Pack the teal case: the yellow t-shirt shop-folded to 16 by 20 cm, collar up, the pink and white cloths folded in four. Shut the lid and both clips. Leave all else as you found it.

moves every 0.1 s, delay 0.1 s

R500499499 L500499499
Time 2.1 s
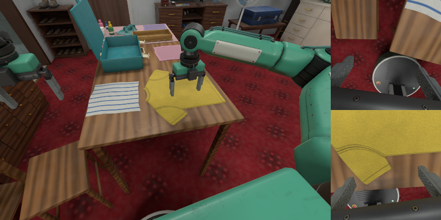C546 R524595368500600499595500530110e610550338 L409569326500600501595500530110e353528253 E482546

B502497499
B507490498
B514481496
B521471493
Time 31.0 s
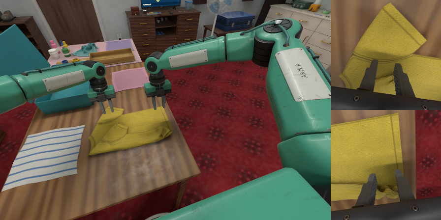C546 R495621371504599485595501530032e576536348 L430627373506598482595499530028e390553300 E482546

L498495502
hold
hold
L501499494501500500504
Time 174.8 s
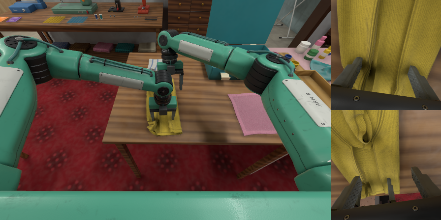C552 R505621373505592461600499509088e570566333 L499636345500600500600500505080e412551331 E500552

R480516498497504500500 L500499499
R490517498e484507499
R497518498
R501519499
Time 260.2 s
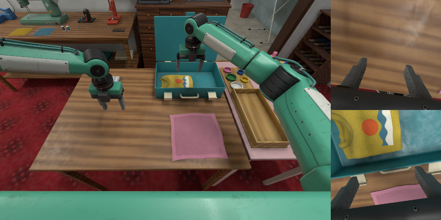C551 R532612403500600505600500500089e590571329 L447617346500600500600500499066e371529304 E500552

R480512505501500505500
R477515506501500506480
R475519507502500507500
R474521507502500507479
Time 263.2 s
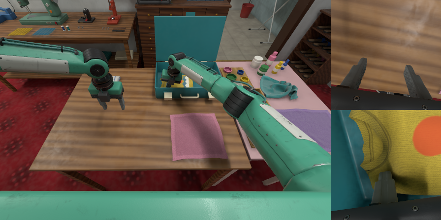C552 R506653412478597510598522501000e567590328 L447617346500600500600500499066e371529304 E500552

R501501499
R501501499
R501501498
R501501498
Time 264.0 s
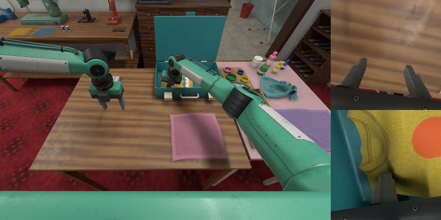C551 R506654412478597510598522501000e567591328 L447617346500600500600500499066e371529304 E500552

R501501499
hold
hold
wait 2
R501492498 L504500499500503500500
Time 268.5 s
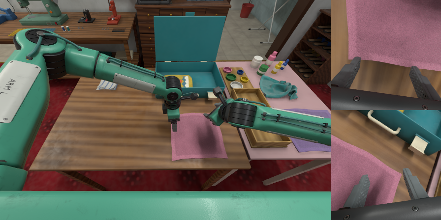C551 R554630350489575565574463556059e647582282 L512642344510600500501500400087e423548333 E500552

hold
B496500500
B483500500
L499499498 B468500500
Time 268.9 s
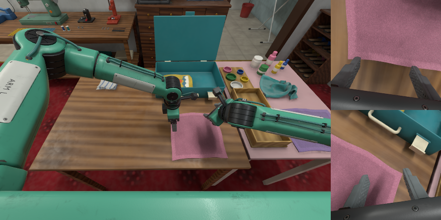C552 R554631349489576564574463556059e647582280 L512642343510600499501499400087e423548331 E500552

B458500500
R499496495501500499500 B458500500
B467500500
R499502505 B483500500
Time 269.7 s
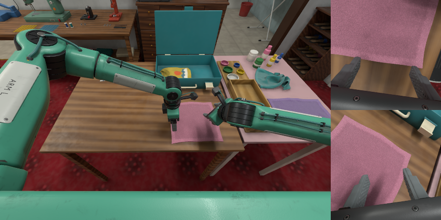C552 R554630350489576565574463556059e646582282 L512643344510600499501499400087e423549332 E500552

hold
hold
hold
hold
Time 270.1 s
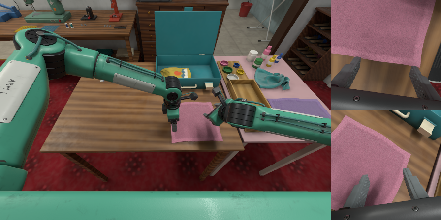C551 R554630350489575565574462556059e646582283 L512642344510600500501500400087e423548333 E500552

hold
R500498495502498499500 L500500499
R500498492504496498500
R500499490506495497500 L501502500
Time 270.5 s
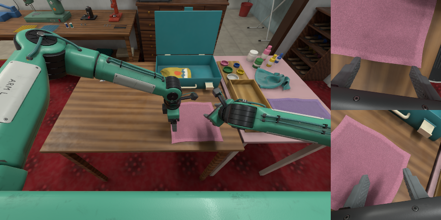C551 R555630349488574567572460557059e648582281 L512642344510600500501500400087e423549333 E500552

R501500489507494496500 L501503500
R501500487508493495500 L501503500
R501500486509492495500 L501503500
R501501484510492495500 L502504500
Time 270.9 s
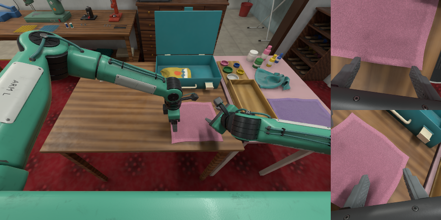C551 R555630344486566573563449559059e650583275 L513644345510600500501500400087e424550334 E500552

R501502483510491494500 L502504500
R500503482511490494500 L502504500
R500503481512490493500 L501504500
R500504479512489493500 L501505500
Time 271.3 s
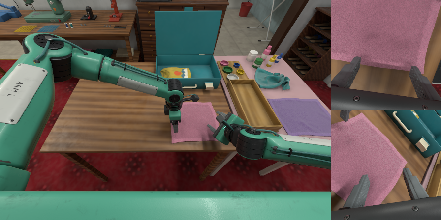C551 R556632335479554582547432557059e654583267 L514647345510600500501500400087e426552334 E500552

R500504479512489493500 L501505501
R500505479512489493500 L501505500
R499505479512489493500 L501505499
R498506478512489494500 L501505499
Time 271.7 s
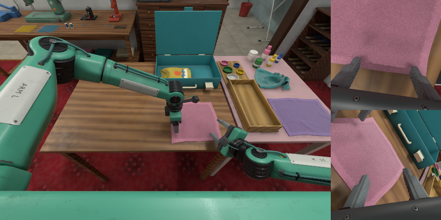C551 R556634328471543586532420551059e657582258 L515649346510600500501500400087e427554334 E500552

R499507479512489494500 L501505499
R499508479512490494500 L500505499
R498508480511491494500 L500505500
R497509481510491494500e501499495 L500504500
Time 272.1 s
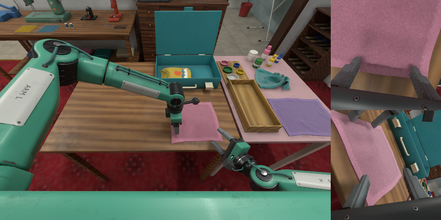C551 R556638319461531587518410540059e658582252 L516651346510600500501500400087e428556334 E500552

R498509483509491495500 L500504499
R498508484508492496500 L500504499
R498508485507494496500 L500503499
R497506488506495496500 L499502499
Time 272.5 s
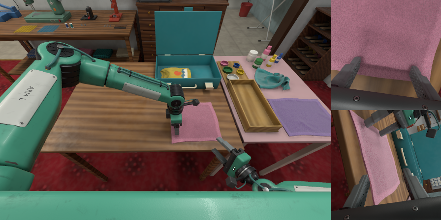C551 R555642312453524585507405530059e658582250 L516653346510600500501500400087e428557334 E500552

R498505490505496497500 L499501499
R498503494503497498500
L499500499
hold
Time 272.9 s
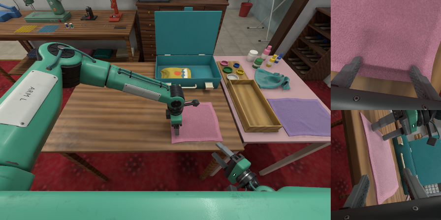C551 R555644310450521584503404526059e658582249 L516654346510600500501500400087e428557334 E500552

hold
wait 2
L500500499
L500501499
L499501499
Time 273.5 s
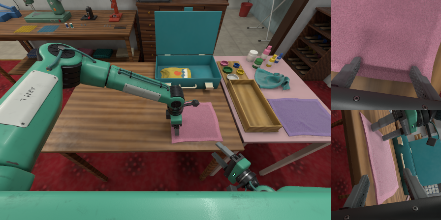C551 R555644310450521584503404526059e658582249 L516655346510600500501500400087e429558334 E500552

hold
L499501499
hold
L500501499
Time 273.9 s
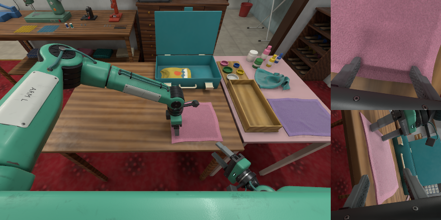C551 R555644310450521584503404526059e658582249 L516655346510600500501500400087e429558334 E500552

hold
L499501499
L496501498501501500500
L492501497
L489501495
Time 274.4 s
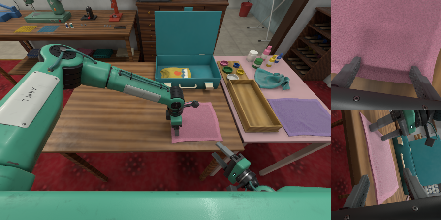C551 R555644310450521584503404526059e658582249 L516656346510600500500500400087e428558334 E500552

R499499499 L487501494
L486501493
L484502492
L482502491
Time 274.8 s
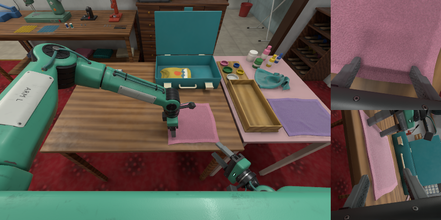C551 R555644310450521584503404526059e658582249 L511656343510600501500501400087e423557334 E500552

L480502491
L479502491
L479502490499501500500
L479503490
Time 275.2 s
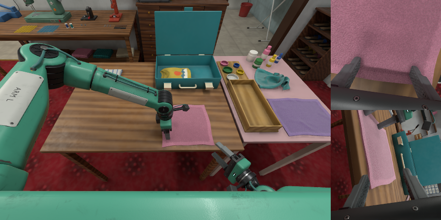C551 R555644310450521584503404526059e658582249 L503656340510599501500501400087e415557332 E500552

L478503490
L478503489
L478503489
L479503490
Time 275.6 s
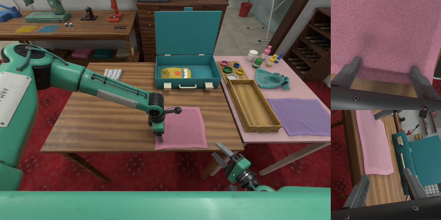C551 R555644310450521584503404526059e658582249 L494656336510599500499500400087e407556330 E500552

L480503490
L481503490
L482503491
L484503492500501500500
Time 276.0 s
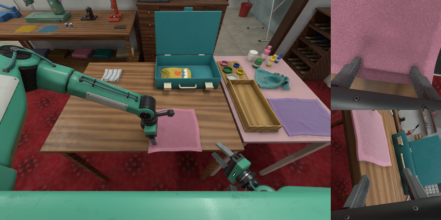C551 R555644310450521584503404526059e658582249 L487656333510599500499500400087e400555328 E500552

L485503493
L487503494
L489502495
L493502496
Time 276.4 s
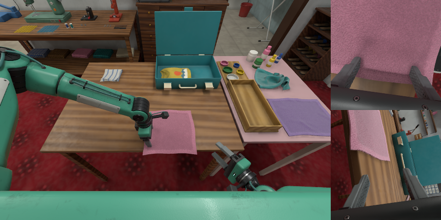C551 R555644310450521584503404526059e658582249 L482656331511599500498501400087e396555326 E500552

hold
hold
R499500499 L496498499502501500497
R498502499501500500500 L495494498506501499494
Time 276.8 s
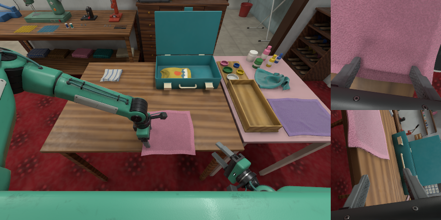C551 R555644310450521584503404526059e658582249 L482656331511599501498501400085e395555325 E500552

R497503499 L495490498508501498500
R498503498 L495487498509502497495
R497504498501499500500 L493488498511503497500
R496505498 L491490497513503497497
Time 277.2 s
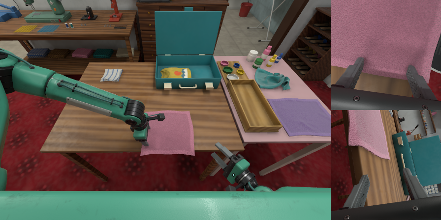C551 R554646310450520584503403525059e658584250 L479651330515598515495516401076e390553322 E500552

R496505499501499499500 L489493496514503496500
R497505499 L488495495514503496496
R496505498501499499500 L486496493515504495500
R495506498 L485495492516504495496e474514480
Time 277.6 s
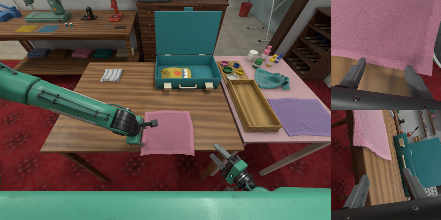C551 R553648310449520584502403524059e657586251 L475649329520593532493534406069e380556316 E500552

R495506498501499500500 L484495491517504495500e470522474
R495506499501499500500 L485496490518504495496e466532467
R495506499501499499500 L485496489519504495500e468533464
R495506498501499499500 L488496489518504494500e473527465
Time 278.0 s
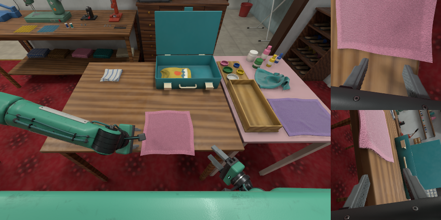C551 R551651309448519583501403522059e656590252 L468647325530578555491560421061e366568303 E500552

R495505499 L491496488518504494500e476530462
R495505499 L493498486518504495500e477531461
R495505499 L493499486518504495500e484525466
R495505499 L495501485517504495500e488520471
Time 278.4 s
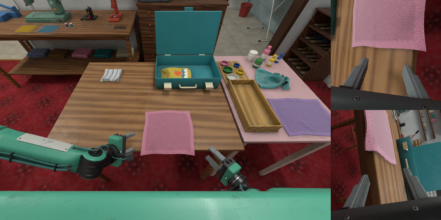C551 R549653309447519583500402522059e655593253 L464646320538561569492577437061e357579287 E500552

R495505500 L497503486516504495500e490521471
R495504499 L498504487516503495500e491522472
R495503499 L499505489515503496500
R495503499 L501506492513503496500
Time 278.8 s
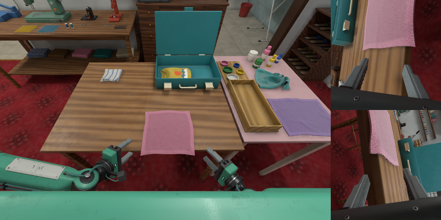C551 R547655309447518583500402522059e653595255 L463648315546540579495590457061e354588277 E500552

R495503500 L503511494512503496500
R496503500 L504516495511503497500
R497502499 L504517495509502498500
R497501499 L504514496507501498500
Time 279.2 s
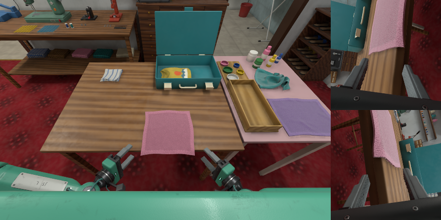C551 R545657309447519583500402522059e652598255 L464653312551524583498596473061e357596275 E500552

L503508498
hold
L500500499500501500500
hold
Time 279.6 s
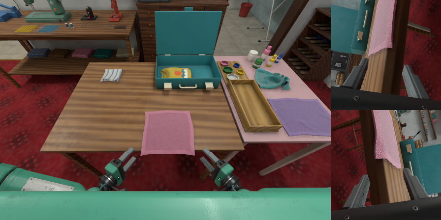C551 R545657309447519583500402522059e652598256 L465656312551520584499597478061e358598276 E500552

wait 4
L500500500
hold
hold
hold
R495501501 L505499500
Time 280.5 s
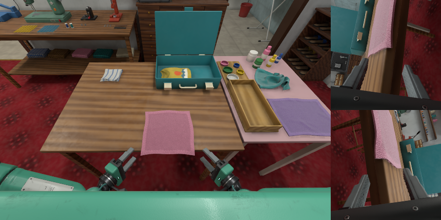C551 R545657309447519583500402522059e652598256 L465657312552520583499597477061e358598276 E500552

R489502503 L511499500
R484503504 L516500501e513511511
R481503504e488516512 L519500502501499499500e516513514
R479502502e487517512 L521500502
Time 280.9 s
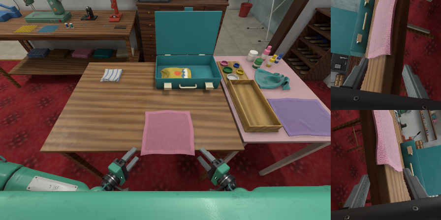C551 R538658311447518583500402522059e648604259 L471657313552519584500598478061e363602280 E500552

R479501500e487516510 L520500501
R482500499 L517499501
R486500498 L513499500
R492500498 L508500500
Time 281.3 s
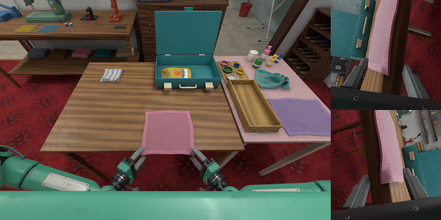C551 R531659311447518583500402522059e643610262 L478657313551518584500598478061e368607283 E500552

hold
L500499499
R500499500500500500491 L499499499500500500490
hold
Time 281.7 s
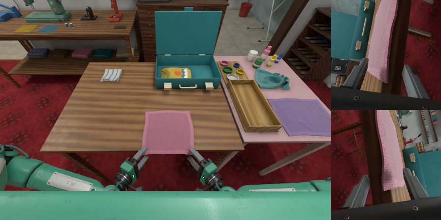C551 R530659311447519583500402522059e643610262 L479657314551518584500598478058e369608283 E500552

L500499499
R500499499
R500499499501500500490 L500499499500500500490
R500499499
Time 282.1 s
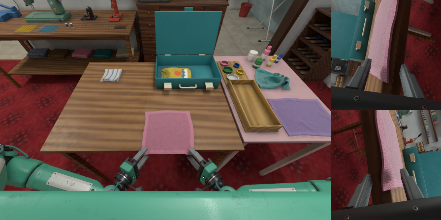C551 R530659311447518583500402521040e643610262 L479657313551519584500598478041e369608283 E500552

R500499499 L500498500
R500498499500500500491 L500498500500500500490
hold
L500499499
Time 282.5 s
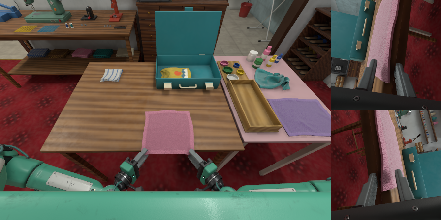C551 R530659311447518583500402521031e643610262 L479657314551519584500598478031e369608284 E500552

R500499499500500500491 L500499499500500500491
L500499499
R500499499500500500491 L500499499501500500491
R500498500 L500498499
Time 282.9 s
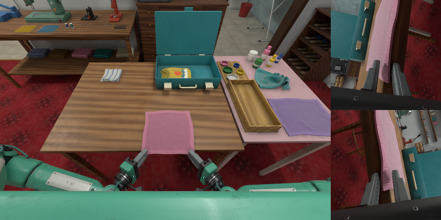C551 R530659311447518583500402521014e643610262 L479656314551519584500598478013e369608283 E500552

hold
hold
R500499499500500500495 L500499500500500500495
hold
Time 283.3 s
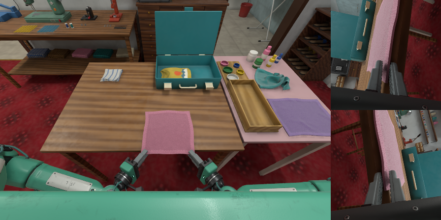C551 R530658311447518583500402521006e643610262 L479656314551518584500598479006e369608283 E500552

hold
R499499499500500500495 L500499499500500500495
hold
hold
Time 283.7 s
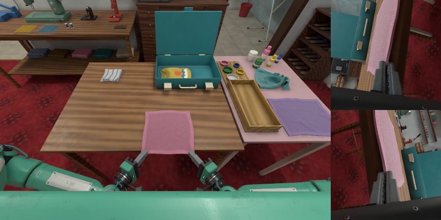C551 R530658311447518583500402521003e643610262 L479656314551518584500598479003e369608284 E500552

hold
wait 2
R500497502496500499500 L499496502496500500500
R500493506492500499500 L499493506492500500500
R500490508490500500500 L500490508491500500500
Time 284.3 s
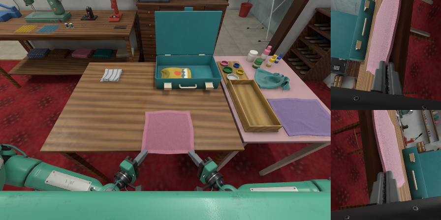C551 R530656313447523582500404527003e644608263 L479655314552524582500596472003e367605284 E500552

R500489509490500500500 L500487512491500500500
R500488510489500500500 L500484515490500499500
R501488511488500500500 L501485516490499499500e496480513
R500486511487500500500 L500486511488500500500
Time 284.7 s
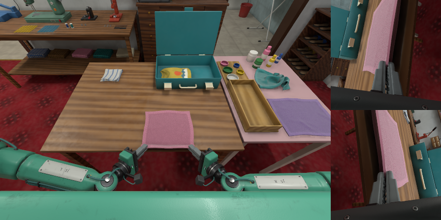C551 R530651318448538576500410544003e646602266 L479649320552537577501590456003e365598287 E500552

R500485510487500500500 L500485510487500500500
R500485511486500500500 L500484511486500500500
R500485512485500500500e502475522 L500485512485500500500
R500484513485500499500 L500484513484500500500
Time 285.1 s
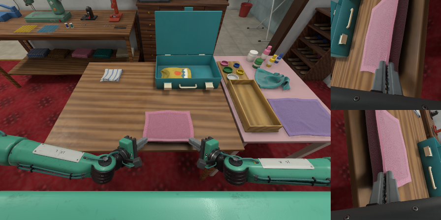C551 R530645323448551568500420560003e647593274 L480643325552551569501580440003e363587292 E500552

R500483513484499499500 L499483514484500500500
R500483513483499500500 L499482514483500500500
R500483513483500500500 L500483514483500500500e503459516
R500483514482500499500 L500483514483500500500e505456516
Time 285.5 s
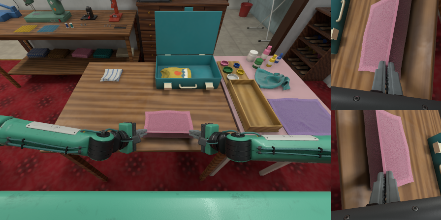C551 R530637330448568552500439579003e647581283 L480635332552567552501561421003e363571298 E500552

R500484514482500499500 L500484514482500500500
R500487514482500500500 L499487514482500500500
R500492514482500500500 L500491515482500500500
R500497515482500500500 L500497515482500501500
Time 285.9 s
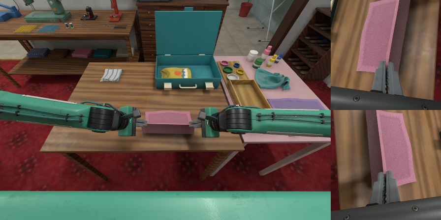C551 R530633336448578535500459591003e645568291 L480631338553577535500541409003e366553304 E500552

R500503515482500500500 L499503516482499501500e517472515
R500508516481500500500 L499508516482499500500e515486513
R500511516482500499500 L499512516482500500500e514496513
R500513515483500499500 L500513515483500500500e515503514
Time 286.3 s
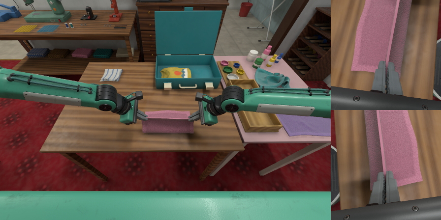C551 R530636343448584514499484599003e640563299 L479634345552584514500517401003e373545309 E500552

R500514515483500500500 L500514515483500500500
R500514515483500500500 L500514514483500500500
R500514514483501499500 L500513513483500499500
R500513513484501499500e481509517 L500512513484499499500
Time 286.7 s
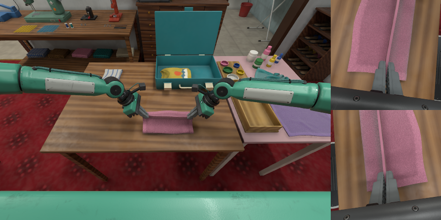C551 R531643351448585490500512599003e633567306 L480641353552585490500488401003e378553314 E500552

R500512513485500500500 L500512513485500500500
R500511513486500500500 L501512512486500500500e520520513
R500511512487500500500 L501511512487500500500e520517512
R500510511488500500500 L500510511488500500500e521517512
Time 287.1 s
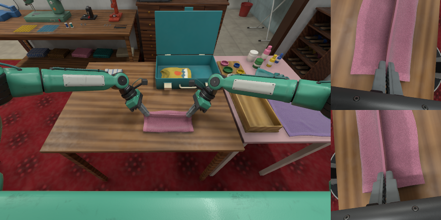C551 R531648356448581474500530595003e624571312 L480646358552581475500470405003e385562319 E500552

R500510510490500500500 L500510510490500500500
R500509510494500499500 L500508510494500500500
R500509509 L500509509
R500507509 L500507508
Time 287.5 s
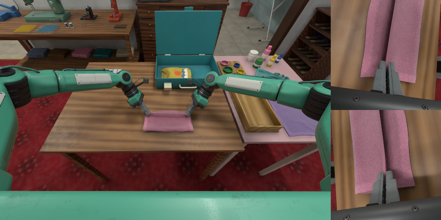C552 R531652361448579466500540592003e618575315 L480650363553578466500460408003e391567321 E500552

R500506507 L500506507
R500504504 L500503504
L500501501
hold
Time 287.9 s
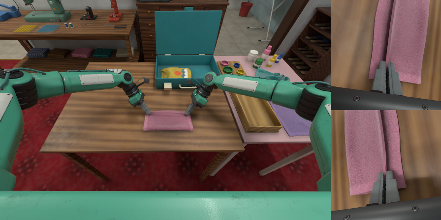C552 R531654363449579466500539592003e616577316 L480652365553578466500461408003e393569322 E500552

hold
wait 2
R500498502501500501500 L500498500501499500500
R500497505502500501510 L500498501502499500510
R500498505504500501508 L500498501504500500508
